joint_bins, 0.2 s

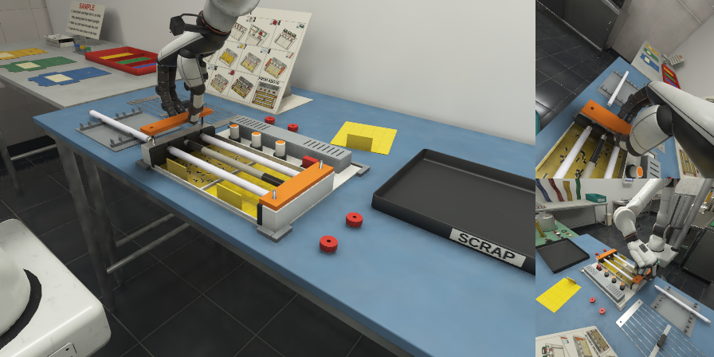R joints -2 14 105 21 79 -130, 541 159 96, -1 3 -100, 0 100 3, 31, tips 21 40 176, 34 92 178, 9 93 178, -14 61 79, -31 60 72. Torso joints 416. Base. Camera 69 -472 380, 67 55 -50, 64 -77 1

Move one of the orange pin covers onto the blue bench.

128 126 126 126 131 129 31 128 128 128 128 128 128 128 128 128 128 128 128 128 128 128 128 128 128 128
